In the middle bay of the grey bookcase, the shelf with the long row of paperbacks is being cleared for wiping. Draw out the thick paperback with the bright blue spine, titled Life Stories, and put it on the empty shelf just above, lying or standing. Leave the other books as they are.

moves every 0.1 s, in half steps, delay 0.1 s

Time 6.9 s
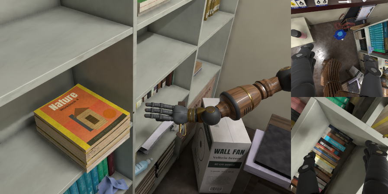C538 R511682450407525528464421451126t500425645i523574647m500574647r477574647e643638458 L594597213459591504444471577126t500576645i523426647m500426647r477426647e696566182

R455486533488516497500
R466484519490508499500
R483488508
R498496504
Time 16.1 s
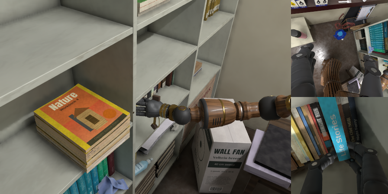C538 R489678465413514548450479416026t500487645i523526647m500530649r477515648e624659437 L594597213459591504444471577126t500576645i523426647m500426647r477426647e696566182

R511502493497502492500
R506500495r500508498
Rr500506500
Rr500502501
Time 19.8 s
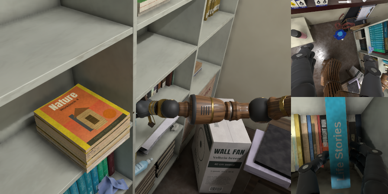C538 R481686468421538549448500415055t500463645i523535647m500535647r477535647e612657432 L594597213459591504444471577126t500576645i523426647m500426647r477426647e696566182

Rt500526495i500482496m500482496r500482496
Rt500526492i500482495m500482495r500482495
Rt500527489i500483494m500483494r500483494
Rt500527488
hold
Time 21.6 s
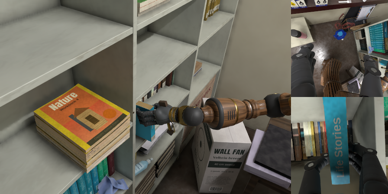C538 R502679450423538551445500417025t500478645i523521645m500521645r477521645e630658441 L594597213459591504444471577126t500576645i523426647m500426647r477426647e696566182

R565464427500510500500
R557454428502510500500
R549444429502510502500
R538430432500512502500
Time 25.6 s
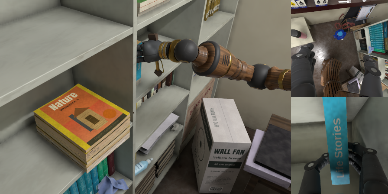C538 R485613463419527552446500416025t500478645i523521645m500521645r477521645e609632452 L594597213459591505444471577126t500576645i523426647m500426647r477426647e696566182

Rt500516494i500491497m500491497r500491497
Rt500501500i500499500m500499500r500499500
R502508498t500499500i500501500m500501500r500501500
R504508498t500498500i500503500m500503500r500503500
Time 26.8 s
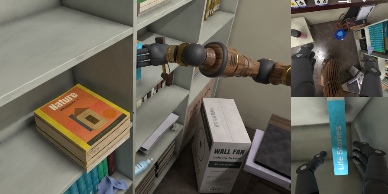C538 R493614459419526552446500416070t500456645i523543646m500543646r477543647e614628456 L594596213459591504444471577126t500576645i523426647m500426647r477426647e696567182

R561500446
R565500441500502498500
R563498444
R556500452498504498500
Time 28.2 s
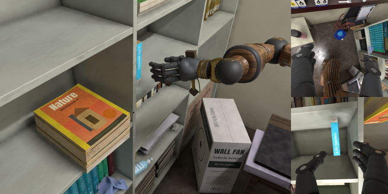C538 R514614438421526555443500418071t500455645i523544646m500544646r477544647e622611465 L594597213459591504444471577126t500576645i523426647m500426647r477426647e696567182

hold
hold
hold
hold
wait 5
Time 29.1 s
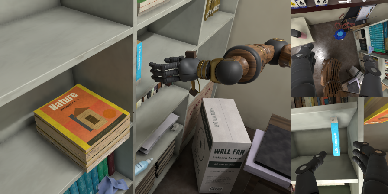C538 R514615438421526555443500418071t500455645i523544646m500544646r477544647e622611464 L594597213459591504444471577126t500576645i523426647m500426647r477426647e695567182

hold
hold
hold
hold
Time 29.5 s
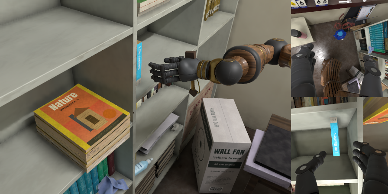C538 R514615438421526555443500418071t500455645i523544646m500544646r477544647e622611464 L594597213459591504443471577126t500576645i523426647m500426647r477426647e696567182

hold
hold
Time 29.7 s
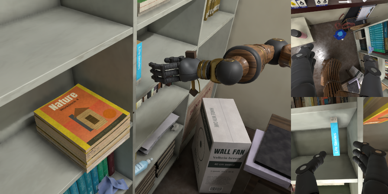C538 R514615438421526555443500418071t500455645i523544646m500544646r477544647e622611464 L594597213459591504443471577126t500576645i523426647m500426647r477426647e696567182

hold
hold
hold
hold
R500500500
hold
hold
hold
hold
hold
hold
hold
hold
hold
hold
hold
hold
hold
hold
hold
R504498502
R504498502
hold
R494500497
hold
hold
hold
R504498502
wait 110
done
